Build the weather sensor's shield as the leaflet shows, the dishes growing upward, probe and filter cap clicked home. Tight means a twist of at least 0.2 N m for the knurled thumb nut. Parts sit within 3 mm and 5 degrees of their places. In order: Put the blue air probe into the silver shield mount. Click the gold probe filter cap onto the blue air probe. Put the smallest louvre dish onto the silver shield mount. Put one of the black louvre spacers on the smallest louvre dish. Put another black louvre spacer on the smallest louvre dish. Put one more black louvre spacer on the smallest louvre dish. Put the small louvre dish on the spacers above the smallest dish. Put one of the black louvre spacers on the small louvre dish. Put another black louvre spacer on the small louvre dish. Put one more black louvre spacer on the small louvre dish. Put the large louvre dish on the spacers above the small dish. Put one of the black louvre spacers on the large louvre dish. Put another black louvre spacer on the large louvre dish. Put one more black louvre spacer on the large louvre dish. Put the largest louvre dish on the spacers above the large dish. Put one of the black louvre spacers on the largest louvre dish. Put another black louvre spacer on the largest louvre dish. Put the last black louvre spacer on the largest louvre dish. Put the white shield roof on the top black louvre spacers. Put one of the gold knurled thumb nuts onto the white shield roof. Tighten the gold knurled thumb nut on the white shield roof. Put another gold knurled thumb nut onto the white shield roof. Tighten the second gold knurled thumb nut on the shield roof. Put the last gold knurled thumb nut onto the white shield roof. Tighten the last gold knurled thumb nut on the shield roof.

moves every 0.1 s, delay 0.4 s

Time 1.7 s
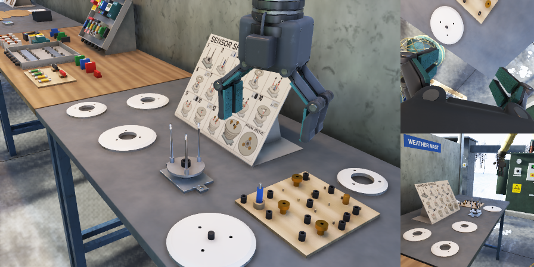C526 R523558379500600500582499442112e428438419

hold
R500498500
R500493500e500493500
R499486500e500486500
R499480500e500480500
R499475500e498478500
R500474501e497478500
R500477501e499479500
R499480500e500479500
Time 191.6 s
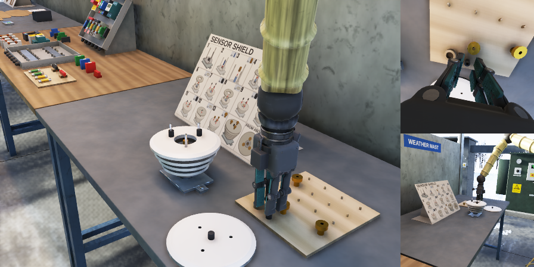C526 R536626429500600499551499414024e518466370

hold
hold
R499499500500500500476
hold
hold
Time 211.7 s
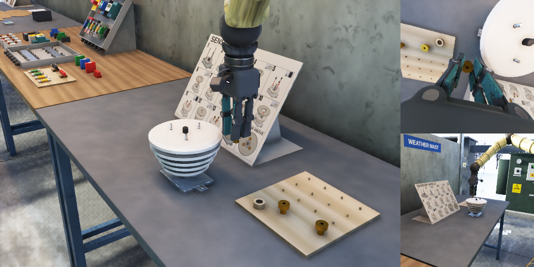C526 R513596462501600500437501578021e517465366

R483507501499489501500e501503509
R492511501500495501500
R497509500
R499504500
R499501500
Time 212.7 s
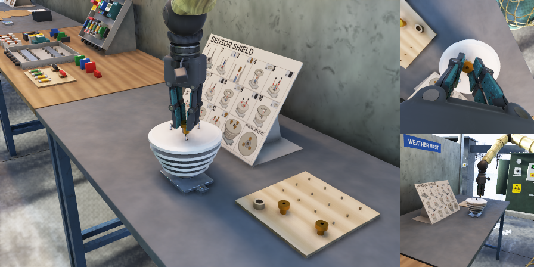C526 R491593463500600500407500537021e516462370

R499504501
R500505501
R500505500
R499505500
R499504500
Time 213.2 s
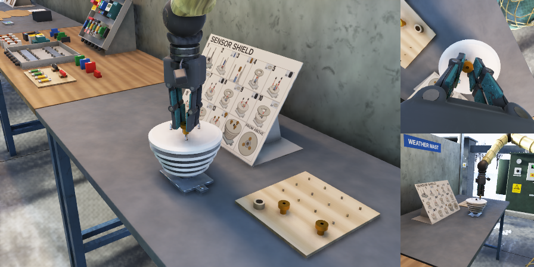C526 R490594463500600500407500537021e516462371

R499503500
hold
hold
R500499500500515500500e499499502
R500500500500532500500e498497504
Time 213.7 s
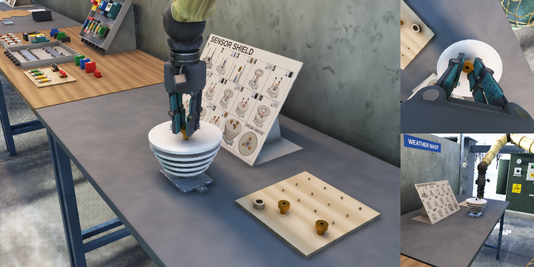C526 R490597463500600500407500537021e516463373

R499500500499543500500e498496505
R499499500499548500500
R499499500500551500500e495490507
R499499500500552499500e496492507
R499499500500552500500
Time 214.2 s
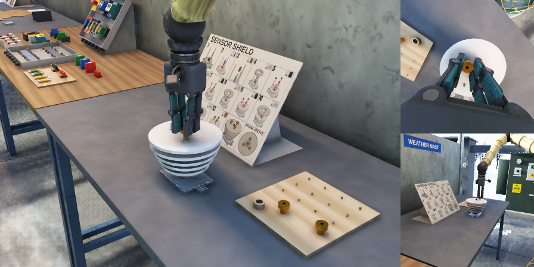C526 R490597463500600500429500571021e516462374

R499499500500552500500e494490509
R499499500499552500500
R499499500500552500500e494490509
R499499500500552500500
R499499500500552500500e492489512
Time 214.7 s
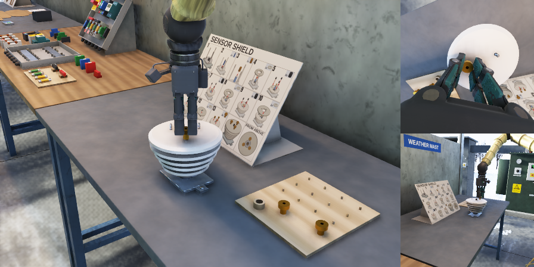C526 R491597463500600500518500598021e513457378

R499499500500552500500
R499499500500552500500e490486513
R499499500499553500500
R499499500499554501500e488485517
R499499500500554500500e486484518
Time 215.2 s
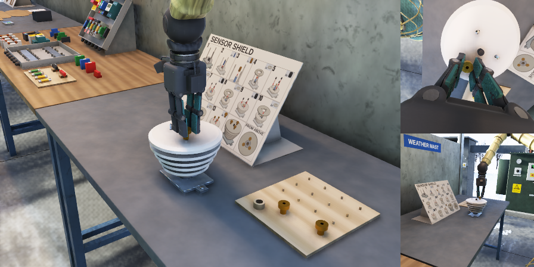C526 R491597463500600500592500540021e509450383

R499499500500554500500
R499499500500556500500e481482524
R499499500500557500500
R499499500500558500500e475480531
R499499500499559500500
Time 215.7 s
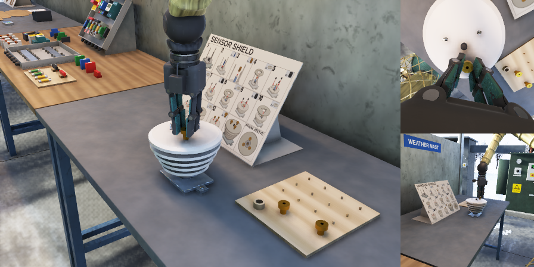C526 R491597463500600500583500444021e502441393

R499499500499559500500e470482535
R499499500499559500500
R499499500499560500500e471487533
R499499500499560500500
R499499500499559500500
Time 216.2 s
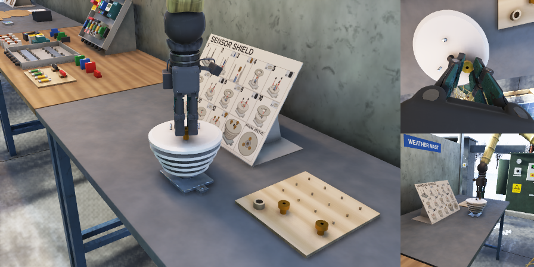C526 R491597463500600500489500401021e488431409

R499499500499557500500e476495525
R499499500499550500500
R500499500500539500500e478497523
R500499500500522499500
hold
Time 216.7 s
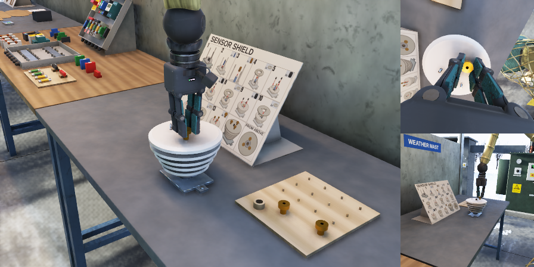C526 R490597463500600500406500466021e474426425

hold
R500500500500482500512
R499500500500464500500e513502486
R499500500500451500500
R500499500500444500500
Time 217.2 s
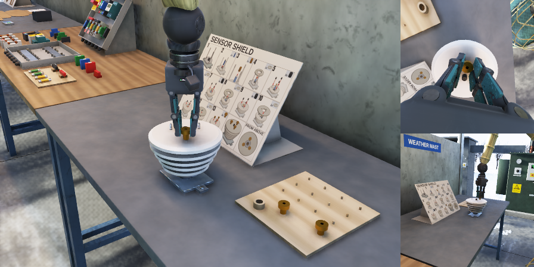C526 R490597463501600500400501503021e467425431

R500499500500441500500e524505475
R499500500500441500500
R500500500500441500500e528510470
R500500500500441500500e531513466
R500500500500441500500
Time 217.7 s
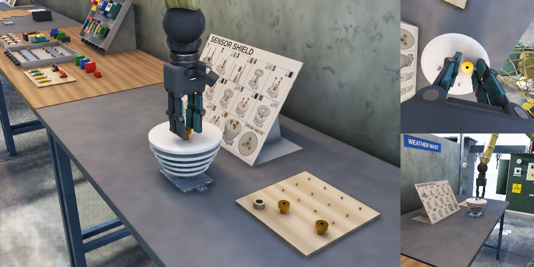C526 R490597463500600500436500423033e477427422

R500500500500441500500e530518465
R499500500500442500500
R499500500500443500500e527521468
R499500500500445500500
R500500500500446500500e520520474
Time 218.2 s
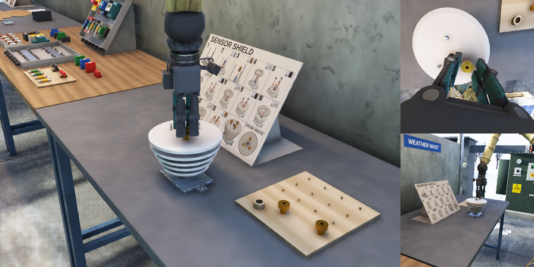C526 R491597463500600500541499409033e492434404

R499500500500446500500
R499500500500446500500e516518479
R499499501500446500500
R500500500500447500500e512516484
R500500500500448500500
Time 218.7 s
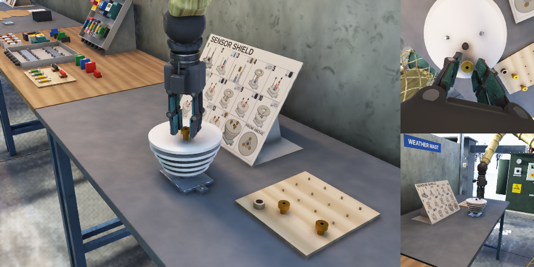C526 R491597463500600499599500489033e504445390

R499500500500449500500e510514486
R499500500500449500500
R499500500500448500500e507512489
R499499500500448500500
R499499501500448500500e507511489
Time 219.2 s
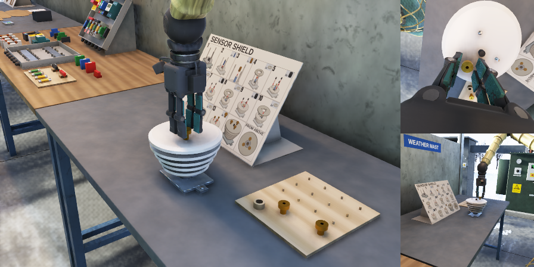C526 R491597463501600499564500577033e511453382

R500499500500448500500
R500500500500449500500e505510492
R499500500500448500500
R499500500500448500500e504508494
R499499501500448500500
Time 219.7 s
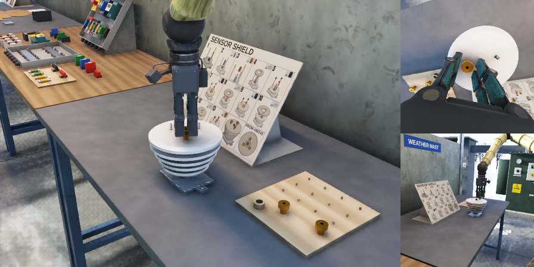C526 R491597463501600499472501596033e514459377

R499500500500449500500e504509494
R500500500500452500500
R500500500500456500481e503507494
R499499500500471500500
R499500500500491500500
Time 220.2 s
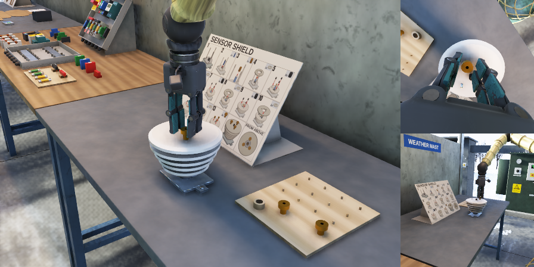C526 R490597463501600499405501531033e516463374

R499500500500508500500
R499500500500519500500
R500499500500531500500e499497502
R500499501500543500500
R499500500500550500500e497494505
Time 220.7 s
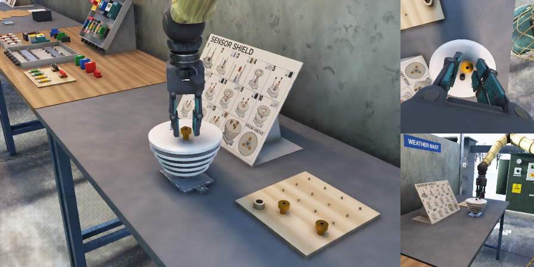C526 R490597463501600500400501494033e517464372

R499500500500552500500
R500500500500552500500e497493505
R500500500500552500490
R500500500500552500500e496492507
R499500500500552500500
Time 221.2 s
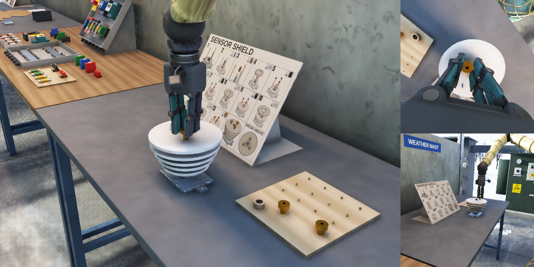C526 R490597463500600500425501567022e515461375

R499500500500552500500e495491508
R499500500499552500500
R499500500499552500500e494490509
R499499500500552500500
R499499500500552500500e492488510
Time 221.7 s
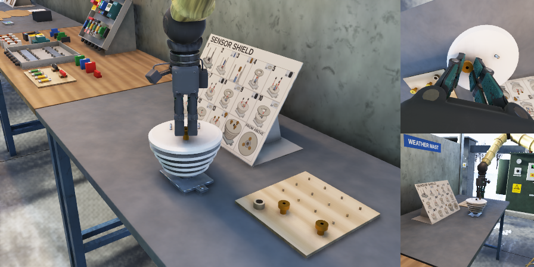C526 R490597463500600500513500599021e513457378

R499499500500552500500
R499499500499553500500e491486514
R499499500499554500500
R499499500500554500500e487484517
R499499500500554500500
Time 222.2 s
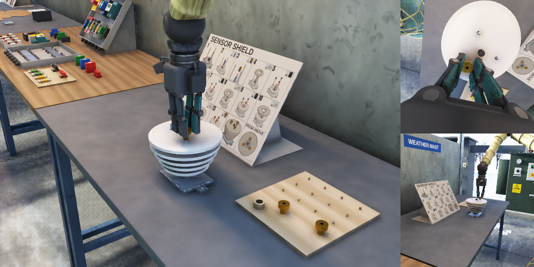C526 R491597463500600500590500545021e509450384

R499499500500554500500e483482522
R499500500500556500500
R499500500499557500500e477480529
R499500500499558500500
R499500500499559500500e472481534
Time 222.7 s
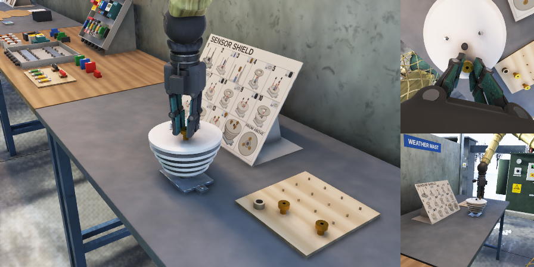C526 R491597463500600500585500448021e501441394

R499500500499560500500
R499500500499560500500e470485534
R499499500499559500500
R499499500499559500500e472490531
R499499500499559500500e474492529
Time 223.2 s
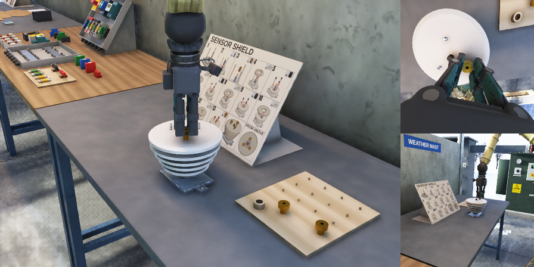C526 R491597463500600500492500400021e487431410

R499499500499559500500e476495526
R499499500499560500500e478496523
R499499500499554500500
R499499500499541499500e478498523
R499499500499526499500e480499520
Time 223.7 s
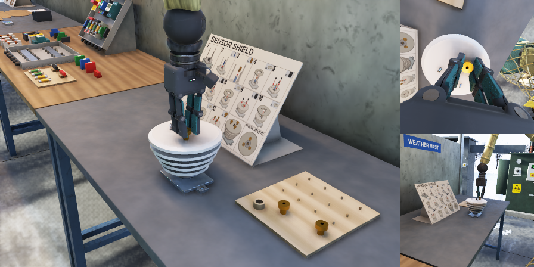C526 R490597463500600500407500464021e473426426

R500499500500512500500
hold
hold
R499499500500488500512e495500504
R499499500500474500500
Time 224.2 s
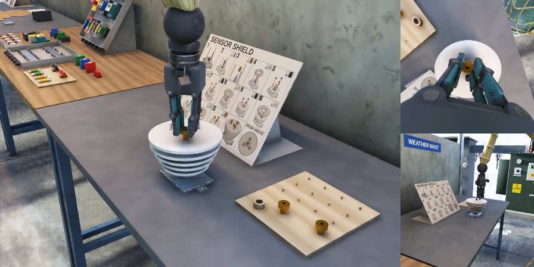C526 R490597463500600500404500529021e465425434

R499499500500458500500
R500500500500447500500
R501500500500442500500e520502481
R500500500500441500500
R499500500500440500500
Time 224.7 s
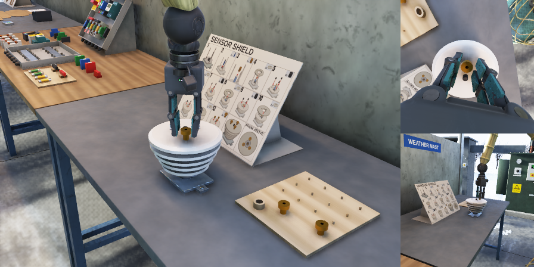C526 R490597463500600499400500493033e465425433

R499500500500441500500e524506474
R500499500500441500500
R500500499500441500500
R499500500500441500500e530512467
R499500501500441500500
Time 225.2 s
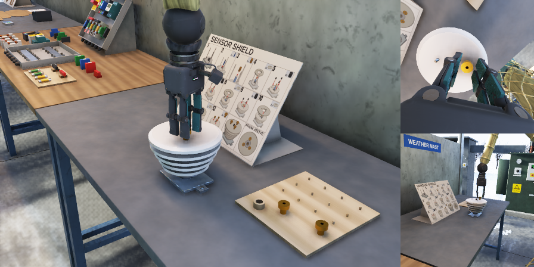C526 R490597463501600499462500407033e477427422

R500500500500441500500
R500500499500441500500e530520465
R500500500500442500500
R500500500500443500500e524522470
R499500501500444500500
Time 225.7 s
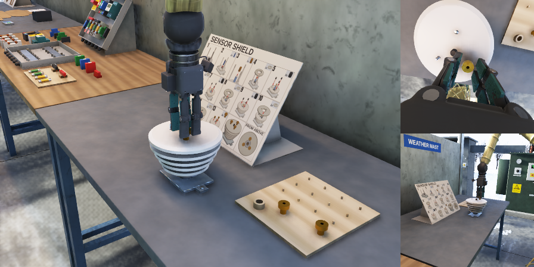C526 R490597463501600500567499425033e492434405

R499500500500445500500e518519477
R499499500500446500500
R499500500500447500500e513517482
R499500501500447500500
R500500500500447500500e511516485
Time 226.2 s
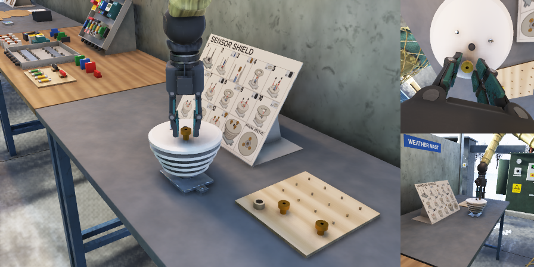C526 R491597463501600499597499523033e505445390

R499499500500448500500
R499500500500448500500e508513489
R499500500500448500500
R500500500500448500500e507512490
R500499501500448500500
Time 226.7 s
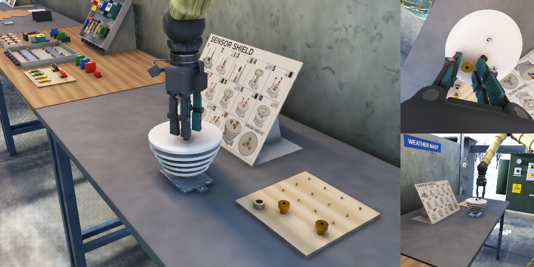C526 R491597463501600499534500594033e511453382

R500500500500449500500e505510492
R499500500500449500500
R499499500500448500500e505510492
R499499500500448500500
R499500500500450500500e506512490
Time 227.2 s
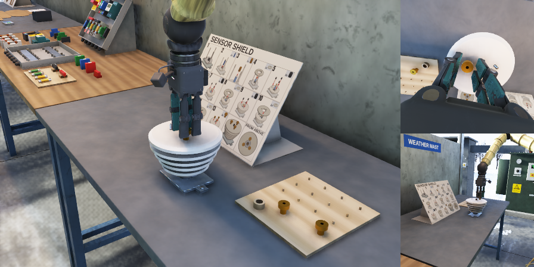C526 R491597463501600499442501581033e514459377

R499500500500458500500e507516488
R500500500500469500481
R500500500500485500500
R499499501500499500500
R500499500500512500500
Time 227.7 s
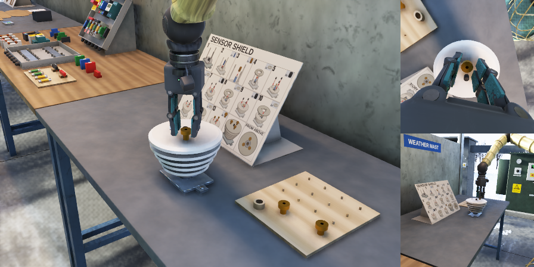C526 R490597463501600499400501503033e517465372

R500499500500524500500e499499501
R500499500500537500500
R499499500500547500490e498495504
R499499500500551500500
R499499500500552500500e497493505
